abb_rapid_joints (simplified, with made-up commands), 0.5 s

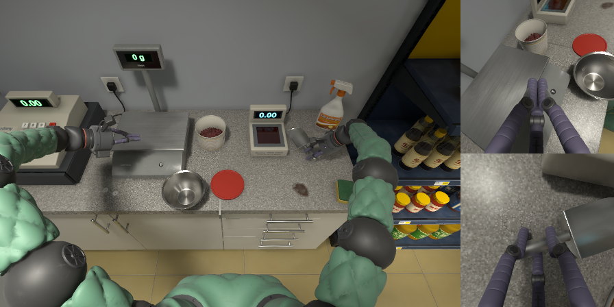R joints 28 67 7 39 12 64 16, 686 -366 894, 14 47 -87, 73 54 41, 29. L joints 34 31 8 84 49 60 71, 606 338 1111, 45 -72 -53, -74 -63 22, 2. Torso joints 321. Camera 50 0 1783, 59 0 -81, -1 -100 0
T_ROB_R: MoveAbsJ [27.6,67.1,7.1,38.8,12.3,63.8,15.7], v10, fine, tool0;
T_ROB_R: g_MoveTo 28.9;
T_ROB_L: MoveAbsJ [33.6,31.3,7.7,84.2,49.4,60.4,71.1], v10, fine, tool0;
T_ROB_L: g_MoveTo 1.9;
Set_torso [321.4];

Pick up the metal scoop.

T_ROB_R: MoveAbsJ [25.9,51.2,11.4,52.2,13.8,63.1,23.6], v150, fine, tool0;
T_ROB_R: g_MoveTo 0.3;
T_ROB_L: MoveAbsJ [33.6,31.2,7.7,84.2,49.4,60.4,71.0], v10, fine, tool0;
T_ROB_L: g_MoveTo 0.0;
